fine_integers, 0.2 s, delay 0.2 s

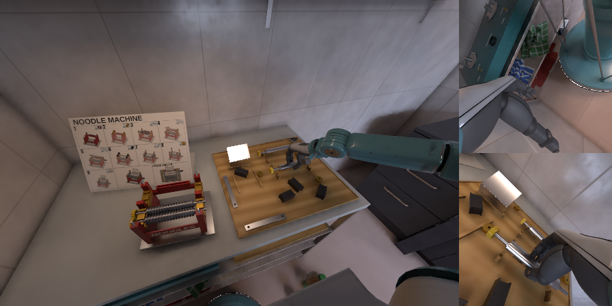R 492 -415 874, 0 0 -100, 100 -1 0, 19, tips 15 29 124, 21 63 125, 4 64 125. L 25 336 610, -38 27 -89, -88 21 43, 96, tips 15 12 123, 21 -106 124, 4 -106 125. Base. Head -17 43. Camera 150 -25 1360, 69 -22 -69, -30 -95 0
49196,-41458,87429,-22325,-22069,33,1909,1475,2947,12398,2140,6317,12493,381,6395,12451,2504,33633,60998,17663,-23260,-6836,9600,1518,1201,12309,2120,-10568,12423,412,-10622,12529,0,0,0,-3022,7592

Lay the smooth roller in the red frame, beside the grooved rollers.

50793,-32860,91919,-22261,-21616,313,445,1728,5465,11478,2038,4661,11891,413,5630,12139,2519,33635,60986,17663,-23259,-6828,9600,1514,1195,12310,2120,-10564,12425,412,-10618,12530,3,0,0,-3016,7590
